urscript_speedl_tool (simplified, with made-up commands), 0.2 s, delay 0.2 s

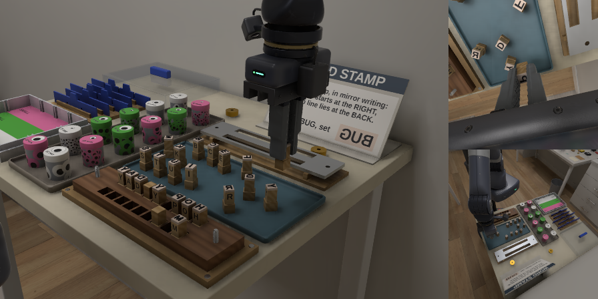R 78 248 554, 0 100 0, 69 0 72, 12. Base. Camera 333, 0 41 91, 100 -1 0

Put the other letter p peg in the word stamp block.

speedl(in_tool([0.103, -0.187, -0.002, 0.00, 0.03, -0.04]), a=5)
rq_move(234)
set_base([0.000, 0.000, 0.00])
